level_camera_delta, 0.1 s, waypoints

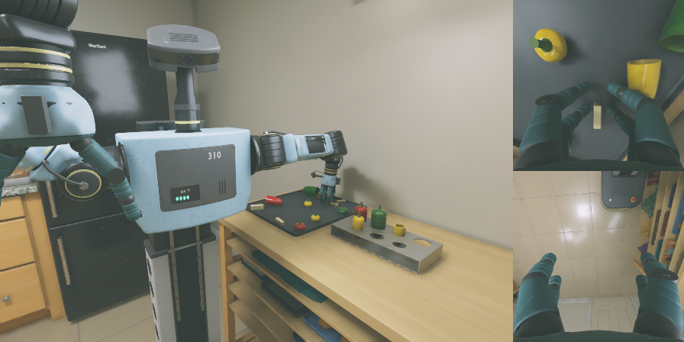R -208 111 266, 0 100 0, 84 0 54, 112, tips 19 -66 131, 19 66 131, -19 66 131, -19 -66 131. L 334 444 1229, -9 99 5, 49 0 87, 23, tips 19 19 131, 19 -19 131, -19 -19 131, -19 19 131. Base. Camera 1330, 0 23 97, 100 1 0

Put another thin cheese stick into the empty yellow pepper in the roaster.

R500500500500500500500 L500507500500500500499i500500500m500501500r500499500 B500500500
